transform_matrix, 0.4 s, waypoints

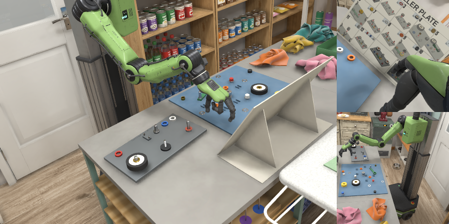R 685 -177 99, 0 0 -100, 100 -6 0, 86, tips 15 -4 124, 24 97 126, 6 97 125, -10 40 66. Base. Camera 1183 -1036 760, -55 64 -54, 80 59 -12
matrix: 0.063 0.998 -0.002 0.685 0.998 -0.063 0.003 -0.177 0.003 -0.002 -1.000 0.099; gripper: 0.086; thumb: 0.015 -0.004 0.124; index: 0.024 0.097 0.126; middle: 0.006 0.097 0.125; ring: -0.010 0.040 0.066
base: 0.000 0.000 0.000

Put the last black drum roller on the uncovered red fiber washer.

matrix: 0.065 0.998 -0.003 0.685 0.998 -0.065 -0.001 -0.176 -0.001 -0.003 -1.000 0.098
base: 0.000 0.000 0.203
